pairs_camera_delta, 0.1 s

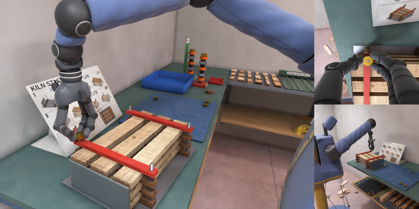R -255 91 675, -5 92 39, 52 -31 79, 17, tips 0 -20 176, 15 18 177, -15 20 178. Base. Camera 1372, 5 -92 -39

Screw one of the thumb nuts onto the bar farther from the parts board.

position x=-1 y=+2 z=+1 rotation rx=-1.3 ry=+24.4 rz=+10.2 grip=-14 thumb thumb_x=+0 thumb_y=+20 thumb_z=-8 index index_x=+0 index_y=-14 index_z=-5 middle middle_x=+0 middle_y=-20 middle_z=-8 | base forward=+0 left=+0 turn_left=+0.0
